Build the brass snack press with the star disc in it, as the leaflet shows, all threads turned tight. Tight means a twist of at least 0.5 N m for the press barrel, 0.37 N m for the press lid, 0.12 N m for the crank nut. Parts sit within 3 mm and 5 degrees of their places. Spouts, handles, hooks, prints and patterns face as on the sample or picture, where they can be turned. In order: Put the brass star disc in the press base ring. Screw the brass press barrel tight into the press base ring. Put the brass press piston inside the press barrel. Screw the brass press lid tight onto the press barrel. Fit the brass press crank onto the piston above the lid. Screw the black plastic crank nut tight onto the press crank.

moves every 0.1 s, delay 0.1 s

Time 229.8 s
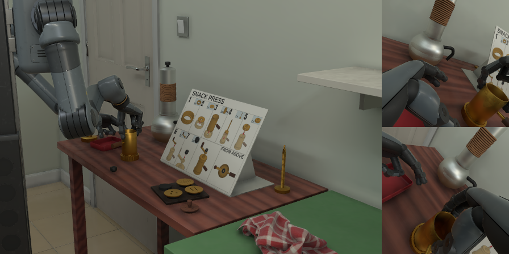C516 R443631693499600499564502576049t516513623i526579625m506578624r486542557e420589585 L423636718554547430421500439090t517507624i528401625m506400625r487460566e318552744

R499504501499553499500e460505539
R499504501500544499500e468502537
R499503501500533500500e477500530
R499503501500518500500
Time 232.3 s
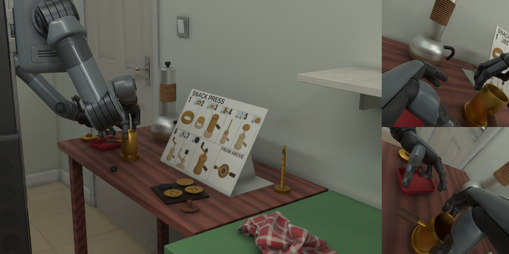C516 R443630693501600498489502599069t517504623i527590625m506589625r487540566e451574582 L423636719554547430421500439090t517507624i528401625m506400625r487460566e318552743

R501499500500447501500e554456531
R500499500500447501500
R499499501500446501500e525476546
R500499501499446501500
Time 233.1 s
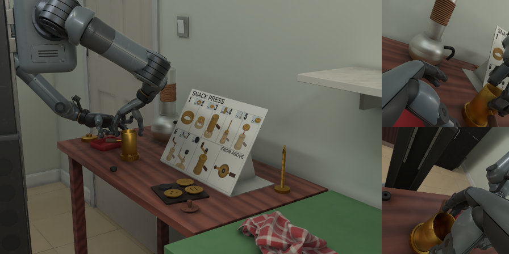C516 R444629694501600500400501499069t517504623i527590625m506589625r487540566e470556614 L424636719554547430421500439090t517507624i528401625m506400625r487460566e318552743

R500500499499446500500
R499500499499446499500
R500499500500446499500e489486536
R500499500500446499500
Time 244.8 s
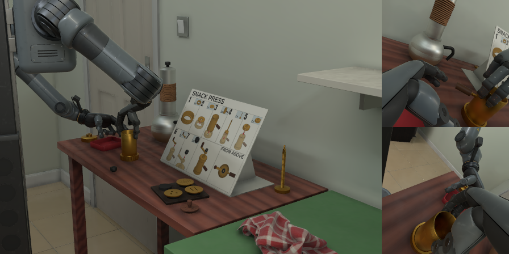C516 R444631693501600498435502576049t517513623i527579624m506579624r487542557e460568589 L423636718554547430421500439090t517507624i528401625m506400625r487460566e318552744

R500504501501552500500e443539472
R500504501500552499500
R500504501500552499500
R500504501500553499500
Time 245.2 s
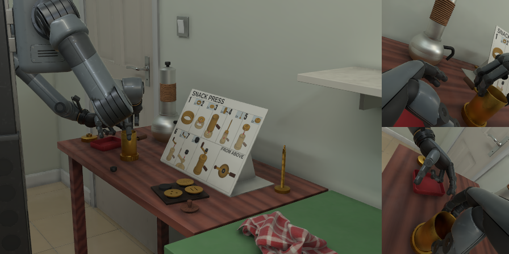C516 R443632693500600498504502600049t517513623i526579624m506578624r487542557e435584582 L423636718554547430421500439090t517507624i528401625m506400625r487460566e318552743

R501504501500553499500
R501504501500552499500
R501504500500552499500e449509530
R501504500500551499500e462504534
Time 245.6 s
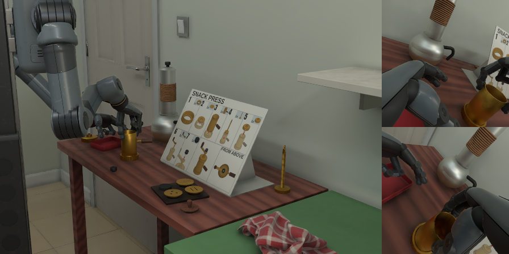C516 R442632693499600498565502576049t516513623i526579624m506578624r487542557e411591588 L423636718554547430421500439090t517507624i528401625m506400625r487460566e318552743

R501504500499543499500e470501533
R501504500499532500500
R501504500500518500500
hold
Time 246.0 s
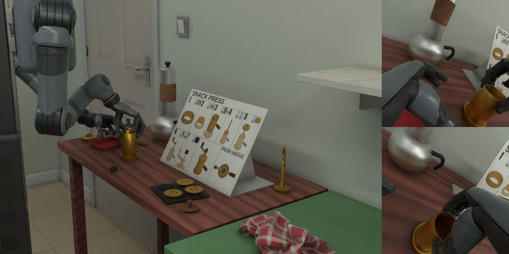C516 R442632693499600499597501523049t516513623i526579624m506578624r487542557e398592601 L423636719554547430421500439090t517507624i528401625m506400625r487460566e318552743

hold
R501502500t504527495i499487498m500488497
R501500500t501509499i500496499m500496499
Rt500499500i500501500m500501500
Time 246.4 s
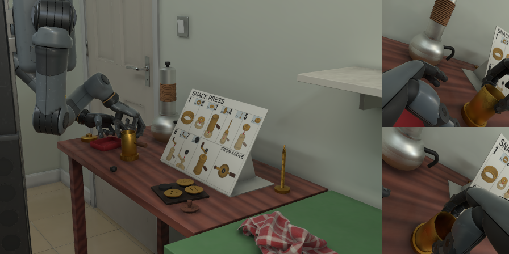C516 R442632693499600499598501518050t516513623i526579624m506579624r487542557e397591602 L423636719554547430421500439090t517507624i528401625m506400625r487460566e318552743

R500500500t500499500i500501500m500501500
R500498500t500499500i500502500m500502500
R500496500500498499500t500499500i500502500m500502500
R500497500500488499500t500495500i500505500m500505500r500499501
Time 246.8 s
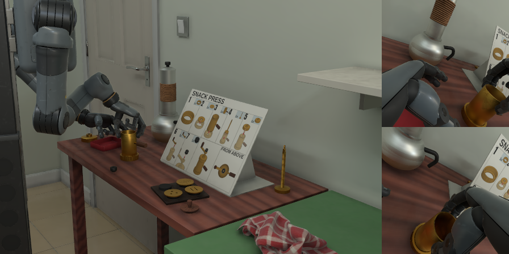C516 R442632693499600499598501518054t516510623i527581624m506581624r487542557e397591602 L423636719554547430421500439090t517507624i528401625m506400625r487460566e318552743

R500499500500476500500t501491500i501508500m500509500r500499505
R501500499500463500500t501494500i501506500m500507500r500499505
R501500499500454500500t501498500r500499506e541498464
R500500500500449500500r500499505
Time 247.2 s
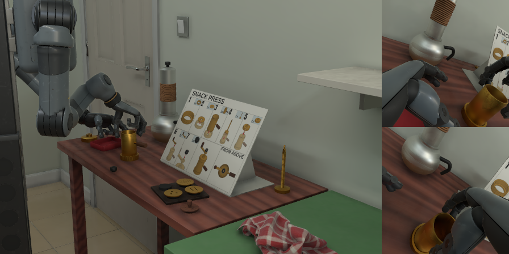C516 R442631693500600498587501549069t516503623i527588624m506589624r487541561e403592594 L423636719554547430421500439090t517507624i528401625m506400625r487460566e318552744

R500500500500448501500t500501500
R500499500500448501500r500500502
R500499500500448500500
R500499500500448501500
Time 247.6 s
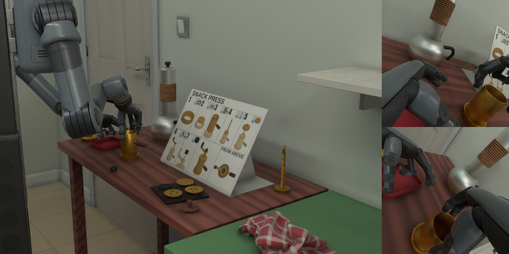C516 R443631693501600498521502598069t517504623i527589624m506589624r487540566e434584581 L423636719554547430421500439090t517507624i528401625m506400625r487460566e318552743

R501500500500448501500
R501500500500448501500
R501500500500448501500
R500499500500448501500e537469539
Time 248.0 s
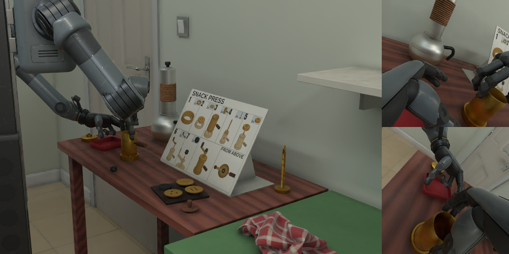C516 R444631693502600499456502590069t517504623i527589624m506589624r487540566e456571586 L424636719554547430421500439090t517507624i528401625m506400625r487460566e318552743

R500499500499448501500
R499499500499448501500
R499499500499448501500
R499499500499448501500
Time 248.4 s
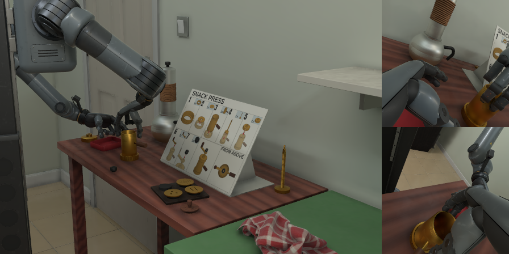C516 R444630694501600500406501535069t517504623i527589624m506589624r487540566e468560603 L423636719554547430421500439090t517507624i528401625m506400625r487460566e318552743

R499499500499448500500
R499500500499448500500
R500500500499448500500
R500499500499448499500
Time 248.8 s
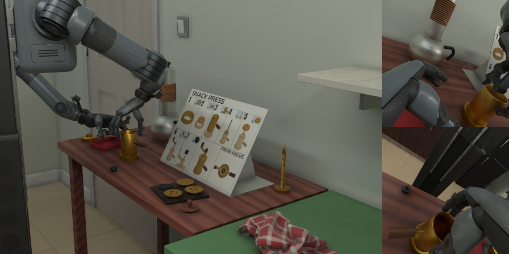C516 R444630694500600500408500460069t517504623i527589624m506589624r487540566e468555624 L424636719554547430421500439090t517507624i528401625m506400625r487460566e318552743

R500499500499447499500
R500500500499447499500
R500500500500448499500e495481526
R500500499500448499500
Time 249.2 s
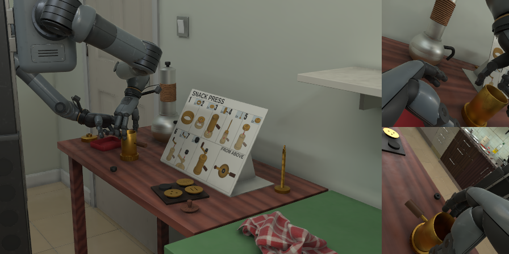C516 R444629694500600500471500404069t517504623i527589624m506589624r487540566e463548641 L423636719554547430421500439090t517507624i528401625m506400625r487460566e318552743

R501500499499450499500e498489511
R500499500499458500500e498501501
R499499501500469500500
R500500500500483500500
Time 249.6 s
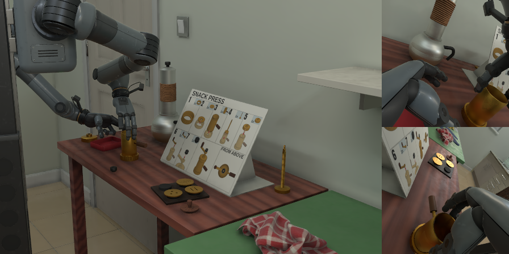C516 R444629694500600500532499405069t517504623i527589624m506589624r487540566e463546643 L423636719554547430421500439090t517507624i528401625m506400625r487460566e318552743

hold
hold
R499502500t500504500i500496500m500497500
R498504500t500506500i499493500m500495500
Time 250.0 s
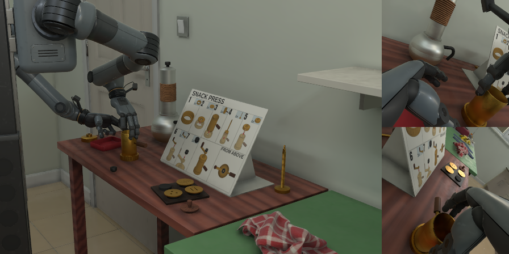C516 R444629694501600500546499411069t517504623i527589624m506589624r487540566e463545643 L423636719554547430421500439090t517507624i528401625m506400625r487460566e318552743

Rt500506500m500495500
Rt500505500i499494500m500495500
R500500500t500505500i499495500m500495500
Rt500505500i500499500m500495500
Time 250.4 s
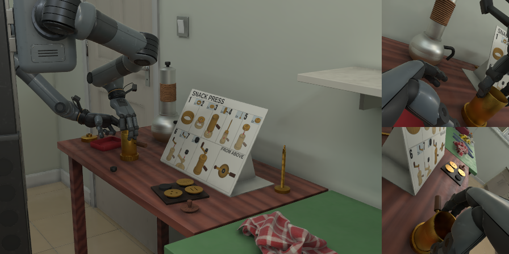C516 R443630694501600500546499411056t517510623i527582624m506584624r487540566e462546644 L423636719554547430421500439090t517507624i528401625m506400625r487460566e318552743

Rt500499500m500495500
R500500500500502500500t501505500i500497500m500498500
R500501500500512500500t501519498i499490500m500493499r500500498
R500502501501524500500t502532494i499484498m500487497r500500497
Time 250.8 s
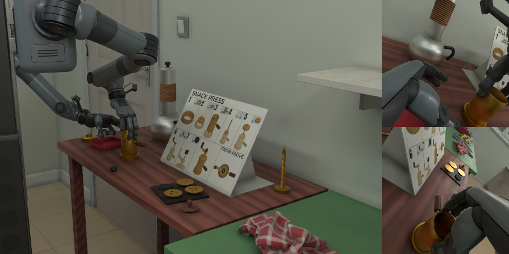C516 R443630694501600500545499411054t517511623i527581624m506580624r487540566e462546644 L423636719554547430421500439090t517507624i528401625m506400625r487460566e318552743

R499502501500537500500t503534492i499483497m500484496r500500497
R499503500500547500500t504534492i498481497m500482496r500500497
R499503499500552501500r500500497e503507489
R499504499501553501500t505534492r500500497
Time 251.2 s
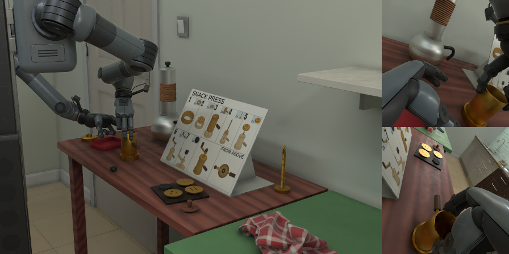C516 R443631694501600500487500401050t515514623i527580625m506580624r487540562e461551640 L423636719554547430421500439090t517507624i528401625m506400625r487460566e318552743

R498504499500553500500r500500497
R498504499500553500500e510513470
R498504500500553501500t504535491r500501498e511512465
R498504500501553501500e508516458
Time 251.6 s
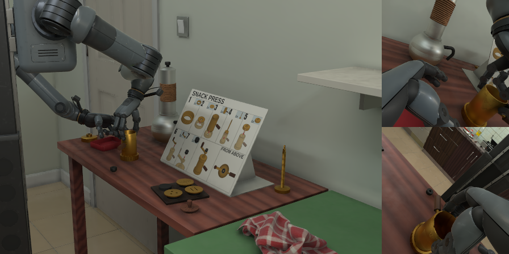C516 R443631694501600500427500431050t516513624i527579625m506579624r487540559e464554632 L423636719554547430421500439090t517507624i528401625m506400625r487460566e318552743

R498504500501553501500e502521452
R498504500500552500500m500484496r500501498e498521450
R498504500500553500500e495518449
R498504500500553501500
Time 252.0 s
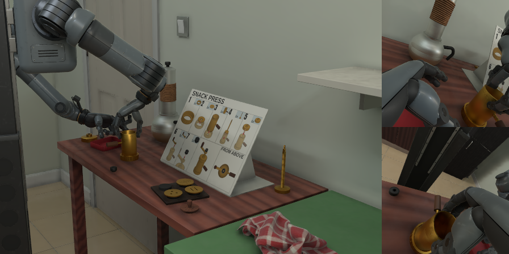C516 R443631694501600499400501501050t516513624i526579625m506579624r487542557e467561613 L424636718554547430421500439090t517507624i528401625m506400625r487460566e318552744

R499505500501553501500
R499505500501553500500
R498504501500552500500
R498504501500552500500e454532467
